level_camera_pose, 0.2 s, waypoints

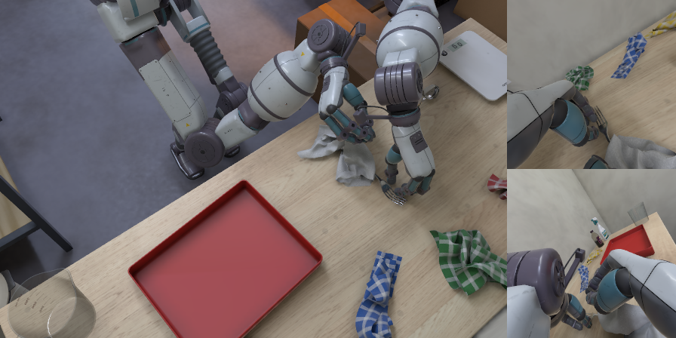R 252 815 561, 65 37 -66, -70 -5 -72, 0, tips 21 50 151, 28 62 153, 6 57 151. L 340 918 491, -4 100 -4, -59 1 81, 11, tips 21 -42 153, 30 -72 155, 6 -74 154. Base. Camera 1790, 0 87 50, 100 0 0
R563704390565537434430495428000t500500500i500500500m500500500 L585730373496600496441501581011t500500500i500500500m500500500 B500500500

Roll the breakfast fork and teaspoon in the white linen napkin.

Rt505526489i501480491m501493497 L585732373496600497441500581014i500494501
